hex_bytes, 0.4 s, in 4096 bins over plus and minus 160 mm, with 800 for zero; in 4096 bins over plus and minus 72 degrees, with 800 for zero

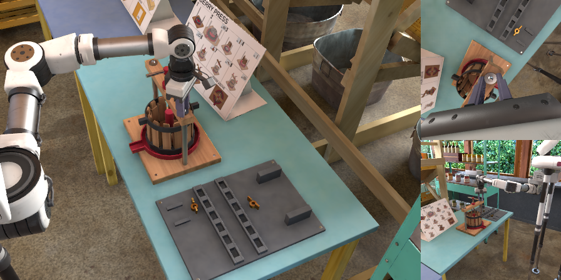R -51 889 955, 1 100 0, -35 0 -94, 25. Base. Camera 1135, 2 73 69, 100 -3 0

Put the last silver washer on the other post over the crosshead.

800800800800800800A35800800800
